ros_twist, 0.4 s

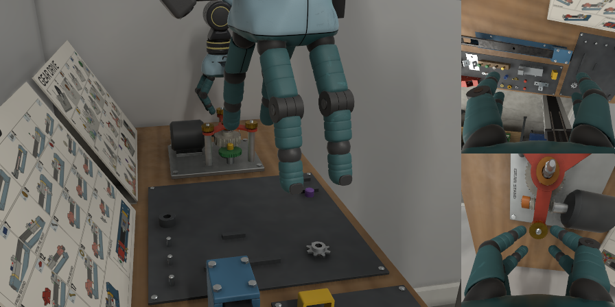R 326 -566 957, 1 0 -100, 100 3 1, 35, tips 18 -25 131, 19 26 131, -19 25 131, -19 -25 131. L 489 163 1156, 0 0 -100, 0 -100 0, 112, tips 19 66 131, 19 -66 131, -19 -66 131, -19 66 131. Base. Camera 627 473 1286, -28 -88 -39, -95 31 -2

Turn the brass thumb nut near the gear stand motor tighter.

right_twist: {linear: {x: 0.001, y: 0.000, z: 0.000}, angular: {x: 0.00, y: 0.00, z: 0.00}}
right_gripper: {position: 0.008}
right_thumb: {thumb_x: 0.000, thumb_y: 0.027, thumb_z: 0.000}
right_index: {index_x: 0.000, index_y: -0.028, index_z: 0.000}
right_middle: {middle_x: 0.000, middle_y: -0.028, middle_z: 0.000}
right_ring: {ring_x: 0.000, ring_y: 0.028, ring_z: 0.000}
left_twist: {linear: {x: 0.000, y: 0.000, z: 0.000}, angular: {x: 0.00, y: 0.00, z: 0.00}}
left_gripper: {position: 0.112}
left_thumb: {thumb_x: 0.000, thumb_y: 0.000, thumb_z: 0.000}
left_index: {index_x: 0.000, index_y: 0.000, index_z: 0.000}
left_middle: {middle_x: 0.000, middle_y: 0.000, middle_z: 0.000}
left_ring: {ring_x: 0.000, ring_y: 0.000, ring_z: 0.000}
cmd_vel: {linear: {x: 0.000, y: 0.000}, angular: {z: 0.000}}
